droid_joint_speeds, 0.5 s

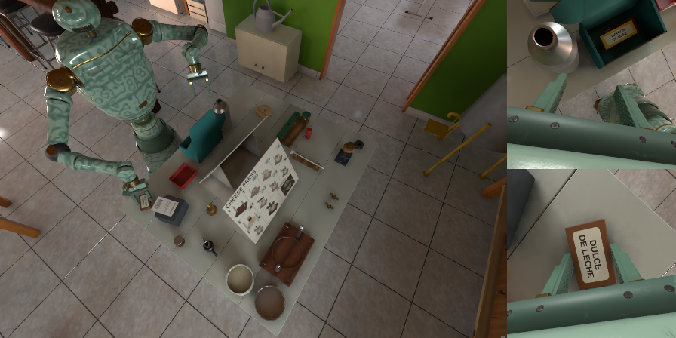R joints 50 53 -67 86 63 -78 96, 522 -402 22, 32 -22 -92, -57 -82 1, 54. L joints 59 59 -52 127 100 -98 50, 443 216 239, 33 -27 -91, -63 -78 0, 69. Torso joints 369. Base. Camera 1301 -421 1156, -32 38 -87, 81 58 -4

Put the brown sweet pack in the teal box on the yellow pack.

[0.09, 0.14, 0.04, 0.40, 0.18, -0.23, -0.05, 0.60, 0.00, 0.00, 0.00, 0.00, 0.00, 0.00, 0.00, 0.37, 0.000, 0.000, 0.000, 0.000]
